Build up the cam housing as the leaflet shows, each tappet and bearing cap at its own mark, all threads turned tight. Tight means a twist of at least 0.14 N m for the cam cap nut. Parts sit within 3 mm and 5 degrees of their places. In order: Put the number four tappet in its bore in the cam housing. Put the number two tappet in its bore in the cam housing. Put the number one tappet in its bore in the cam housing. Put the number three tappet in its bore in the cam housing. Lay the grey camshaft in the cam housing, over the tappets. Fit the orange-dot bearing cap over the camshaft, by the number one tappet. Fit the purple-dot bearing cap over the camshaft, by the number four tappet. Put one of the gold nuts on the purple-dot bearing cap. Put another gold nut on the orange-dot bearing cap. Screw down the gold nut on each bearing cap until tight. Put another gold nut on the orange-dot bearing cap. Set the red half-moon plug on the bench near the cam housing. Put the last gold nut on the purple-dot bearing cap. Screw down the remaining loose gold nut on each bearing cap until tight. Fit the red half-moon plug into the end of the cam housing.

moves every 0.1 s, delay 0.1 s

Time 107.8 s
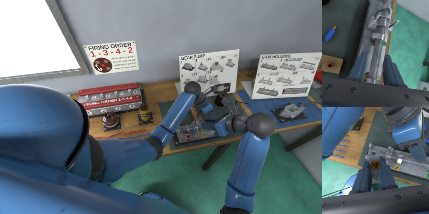C550 R545634335457576549580507559021e556644250 L565653363560579489524469408049e485637312

R495506514502511500500 L460465530503492501519
R497508517503514499500 L460466531506491500500
R499510519503516499500 L460468532508491500500
R500510519502516498500 L460468533508490500500
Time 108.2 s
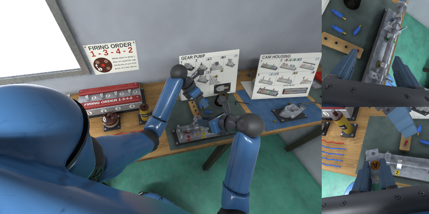C550 R544637342466574558589506545021e553645248 L548638377560580501537473411075e480635318

R501511516502515498500 L459468533508489500500
R502511512501513498500 L458469533509489500500
R502511508500511498500 L458468533509489500500
R501512504500508498500 L459468532508489500500
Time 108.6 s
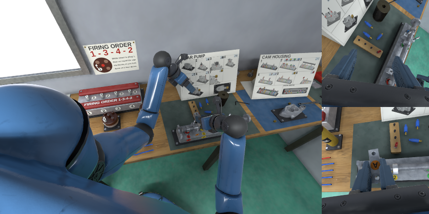C550 R544642349482574565597502525021e550646246 L529624392558578521551485415075e474632325

R501514502500504498500 L460470531508489500500
R500515501500502499500 L465474527507490500500
R500514500 L472478522506492500500
R501510499 L480484516505494500500
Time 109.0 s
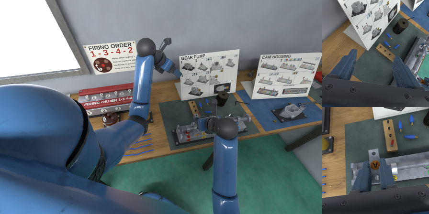C550 R544649350487574566598500519021e549647243 L513612405554575538564493423075e469627332

R501507499 L486489510503496500500
L493495504
hold
hold
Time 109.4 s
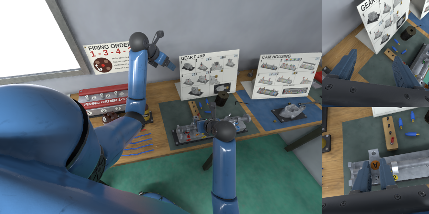C550 R545652350487574566598500519021e549648242 L507608409552573544567496426075e468626333

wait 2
R500500500 L501499500
R501500501
hold
L500500499
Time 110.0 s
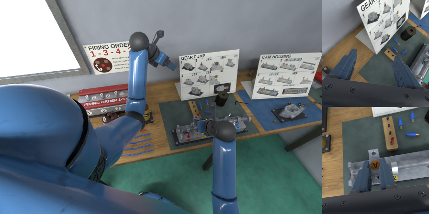C550 R545652350487574566598500519021e549648242 L508608409552573544567496426075e468626333

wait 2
R500501500500499500500
R500503500
R500503500
R500503500
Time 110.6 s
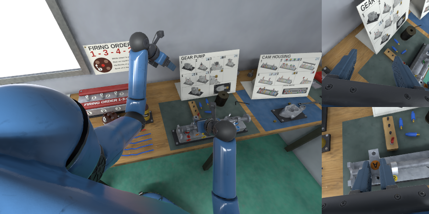C550 R545653351487575565598500519021e549648242 L508608409552573544567496426075e468626333

hold
hold
hold
R500505500
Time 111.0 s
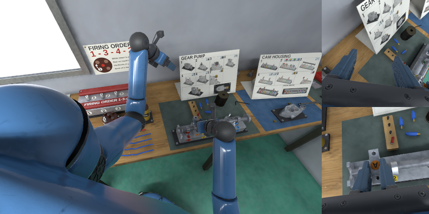C550 R545653351487574565598500519021e549648242 L508608409552573544567496426075e468626333

R500510500
R500514499
R500515499
R500513500
